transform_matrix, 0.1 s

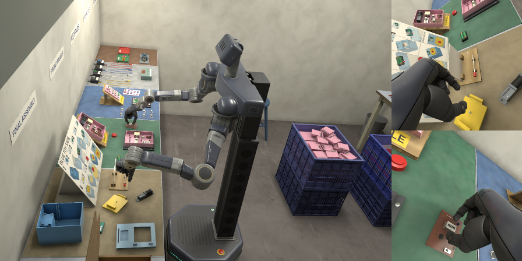R 532 -425 27, 0 0 -100, 97 -25 0, 12, tips 15 28 124, 15 66 126, 6 43 74, -10 40 66, -21 39 59. L 509 285 162, 1 0 -100, -35 94 0, 11, tips 15 -28 124, 15 -66 125, 7 -43 74, -10 -40 66, -21 -39 60. Base. Camera 459 1558 1255, -16 -83 -53, -99 10 13
right matrix: 0.251 0.968 -0.002 0.532 0.968 -0.251 0.002 -0.425 0.002 -0.002 -1.000 0.027; gripper: 0.012; thumb: 0.015 0.028 0.124; index: 0.015 0.066 0.126; middle: 0.006 0.043 0.074; ring: -0.010 0.040 0.066; little: -0.021 0.039 0.059
left matrix: -0.939 -0.345 0.006 0.509 -0.345 0.939 0.003 0.285 -0.007 0.001 -1.000 0.162; gripper: 0.011; thumb: 0.015 -0.028 0.124; index: 0.015 -0.066 0.125; middle: 0.007 -0.043 0.074; ring: -0.010 -0.040 0.066; little: -0.021 -0.039 0.060
base: 0.000 0.000 0.000

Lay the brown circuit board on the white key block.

right matrix: 0.252 0.968 0.000 0.532 0.968 -0.252 0.002 -0.425 0.002 0.000 -1.000 0.018
left matrix: -0.939 -0.345 0.006 0.509 -0.345 0.939 0.002 0.285 -0.006 0.000 -1.000 0.162
